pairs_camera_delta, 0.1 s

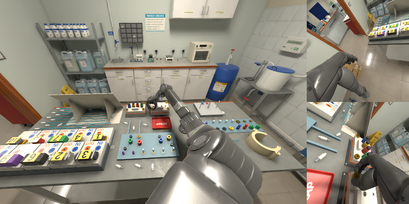R -12 54 860, 1 79 61, -96 -16 22, 21, tips 16 29 125, 23 64 125, 6 64 125, -10 40 63, -22 39 58. L -550 303 -140, 0 79 61, 75 40 -53, 96, tips 15 12 123, 21 -106 124, 4 -106 125, -13 -107 122, -28 -104 102. Base. Head -48 38. Camera 641, 0 -79 -61

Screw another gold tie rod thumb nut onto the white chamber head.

R: position x=+0 y=-1 z=+0 rotation rx=-0.5 ry=-14.3 rz=-10.4 grip=-3 thumb thumb_x=-1 thumb_y=+2 thumb_z=-1 index index_x=+0 index_y=-2 index_z=+0 middle middle_x=+0 middle_y=-3 middle_z=+0 ring ring_x=+0 ring_y=+1 ring_z=+3 little little_x=+0 little_y=+0 little_z=+2 | L: position x=+0 y=+0 z=+0 | base forward=+0 left=+0 turn_left=+0.0
